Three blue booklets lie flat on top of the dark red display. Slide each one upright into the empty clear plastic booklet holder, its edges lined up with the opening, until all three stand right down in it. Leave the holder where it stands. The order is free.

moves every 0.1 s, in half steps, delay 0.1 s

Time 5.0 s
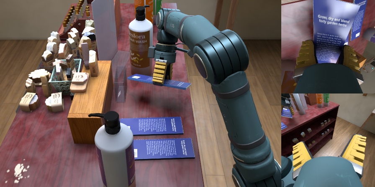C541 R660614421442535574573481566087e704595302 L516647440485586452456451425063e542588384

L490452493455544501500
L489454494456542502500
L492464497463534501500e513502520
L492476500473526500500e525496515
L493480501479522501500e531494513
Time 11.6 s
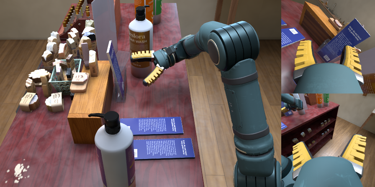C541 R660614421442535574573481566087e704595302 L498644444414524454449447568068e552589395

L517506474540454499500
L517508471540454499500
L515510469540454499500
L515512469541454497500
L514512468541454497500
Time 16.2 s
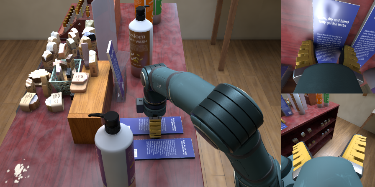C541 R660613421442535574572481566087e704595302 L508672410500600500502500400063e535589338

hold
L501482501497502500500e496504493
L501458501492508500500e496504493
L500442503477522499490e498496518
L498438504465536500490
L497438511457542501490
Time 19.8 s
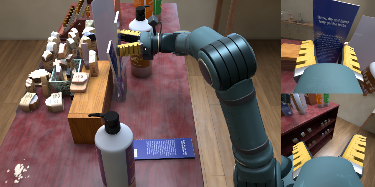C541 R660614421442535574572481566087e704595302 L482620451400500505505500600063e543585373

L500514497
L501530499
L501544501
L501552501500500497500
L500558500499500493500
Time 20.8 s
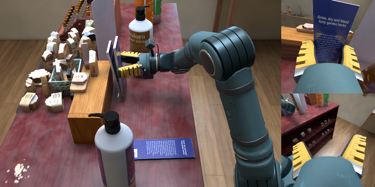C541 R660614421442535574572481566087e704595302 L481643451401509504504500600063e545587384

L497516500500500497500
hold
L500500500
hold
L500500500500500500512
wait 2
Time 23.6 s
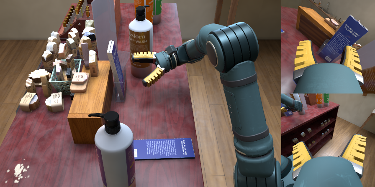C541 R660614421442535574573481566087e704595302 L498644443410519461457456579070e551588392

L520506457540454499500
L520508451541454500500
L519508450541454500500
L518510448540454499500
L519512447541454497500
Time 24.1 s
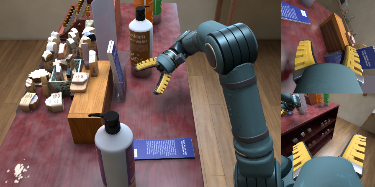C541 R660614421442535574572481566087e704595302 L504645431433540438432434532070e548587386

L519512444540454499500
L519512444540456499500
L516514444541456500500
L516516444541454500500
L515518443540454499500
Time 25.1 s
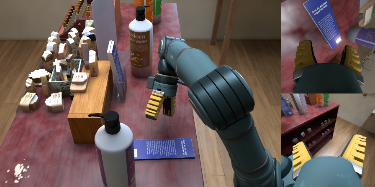C541 R660614421442535574572481566087e704595302 L513654400486588454451454426070e534590339

L508522455540454499500
L506524459541454497500
L503524465540456499500
L503522470537460499500e519540412
L502516479527470500500
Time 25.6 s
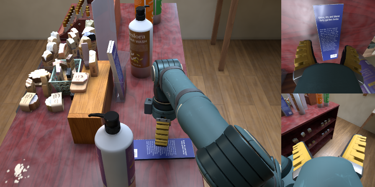C541 R660614421442535574572481566087e704595302 L514661389499599488490488401070e537599312

L501512486518480499500
L500506494508490500500
hold
hold
L500522500
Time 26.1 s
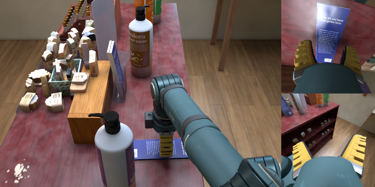C541 R660614421442535574572481566087e704595302 L515663386500600500503500400070e540602307

L500544500
L500546500
L500534500e490502504
L500518500
hold
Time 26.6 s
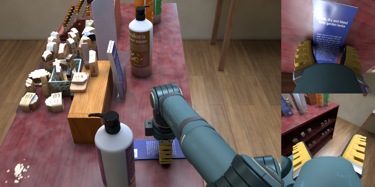C541 R660614421442535574572481566087e704595302 L515672386500600500503500400070e538601308

hold
L500502500500500500460
L500502500500500500490
L500502500500500500490
L500502500500500500490
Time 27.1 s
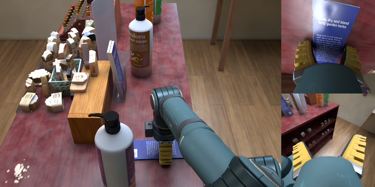C541 R660614421442535574572481566087e704595302 L515672387500600500503500400070e538602308

L500502500500500500490
L500502500500500500490
L500502500500500500490
L500504500500500500490
L500504500500500500490
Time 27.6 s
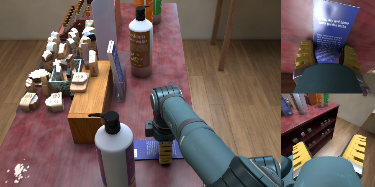C541 R660614421442535574572481566087e704595302 L515672386500600500503500400064e538602308

L500504500500500500490
L500504500500500500490
hold
hold
L500480503497502500500
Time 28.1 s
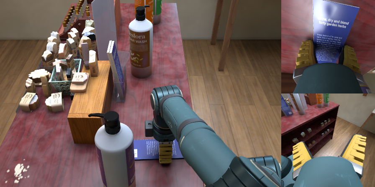C541 R660614421442535574572481566087e704595302 L515672386500600500503500400063e538602308

L500456506492508500500
L499442517477522499500
L497440527465536500500
L494440538457542501500e475462597
L493444542455544501500
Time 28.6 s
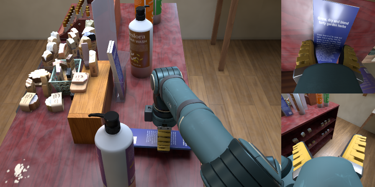C541 R660613421442535574573481566087e704595302 L514659391498598481483481403063e535595322

L491446544455544501500
L491446546455544501500
L488448552455544501500
L485452555456544500500
L484454553456544500500
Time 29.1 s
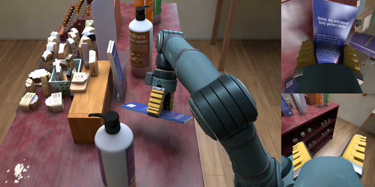C541 R660614421442535574573481566087e704595302 L511644404482582446448445434063e536587352

L482454554456544502500
L481458556456544502500
L478462559457544501500
L476464560456544500500
L476464557456544500500
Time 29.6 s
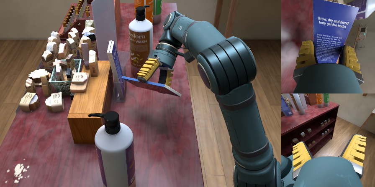C541 R660614421442535574573481566087e704595302 L506633420455555430431428488063e544585375

L475466556457546501500
L474470554456546502500
L472474553455546501500
L471476551456544500500
L470478550456546500500
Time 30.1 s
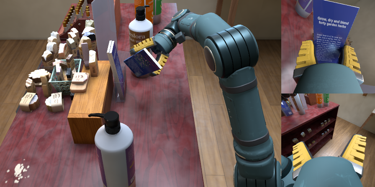C541 R660614421442535574573481566087e704595302 L499624435426526438438436545063e549587386

L470482544457546501500
L469486540457546501500
L469488537456546500500
L468492530456544500500
L468496524457544501500
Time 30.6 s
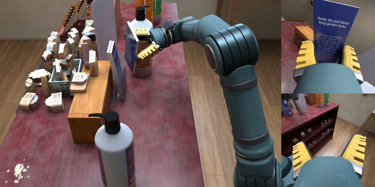C541 R660614421442535574572481566087e704595302 L491620447406506467468465588063e548586384

L470500517459544500500
L471504513460542498500
L477504508469532499500
L486504502480522499500
L493502501490512498500
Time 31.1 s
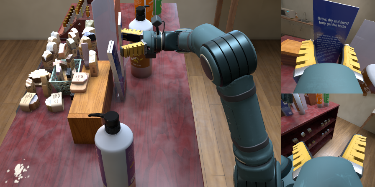C541 R660613421442535574572481566087e704595302 L484620451400500501501498600063e543585374

hold
L499500499500500500500
hold
L501502499
L501514499
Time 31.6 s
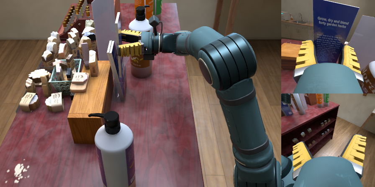C541 R660614421442535574572481566087e704595302 L483620451400500504504500600063e543585373

L501528499501500501500
L500542500
L500554500499500499500
L500560500499500496500
L500560500
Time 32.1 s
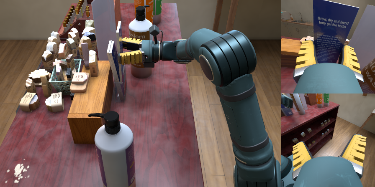C541 R660614421442535574572481566087e704595302 L483631451400500504504500600063e545586379

L497556500500500494500
L497550500500500494500
L497542500500500494500
L499532501
L500520500
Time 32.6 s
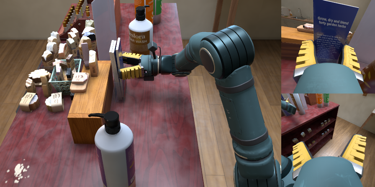C541 R660614421442535574572481566087e704595302 L482644451400504504504500600063e546588387

hold
hold
L499500499500500497512
hold
hold
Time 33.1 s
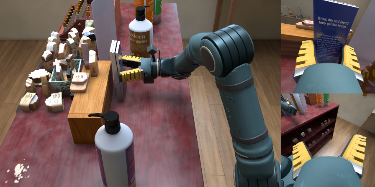C541 R660614421442535574572481566087e704595302 L482645451400504504504500600063e546588387

hold
L504498499
L520496501
L540490499
L560480497
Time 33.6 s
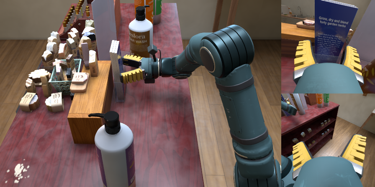C541 R660614421442535574572481566087e704595302 L485645451400505504504500600071e546587386

L571472497
L558476498
L541484500
L520494501
L506498500
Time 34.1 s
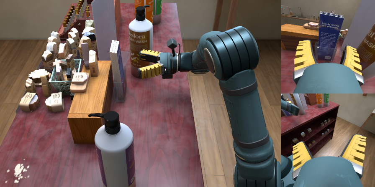C541 R660614421442535574572481566087e704595302 L500640450400505504504500600071e547585381

hold
hold
hold
hold
hold
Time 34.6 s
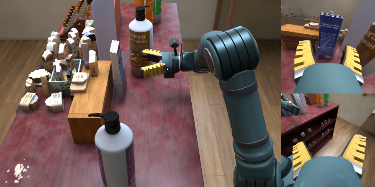C541 R660614421442535574572481566087e704595302 L500639450400505504504500600071e547585381

hold
hold
hold
hold
hold
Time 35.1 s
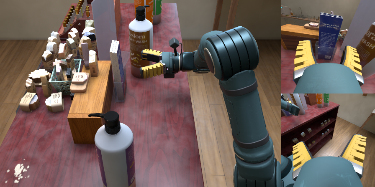C541 R660614421442535574572481566087e704595302 L500639450400505504504500600071e547585381

done
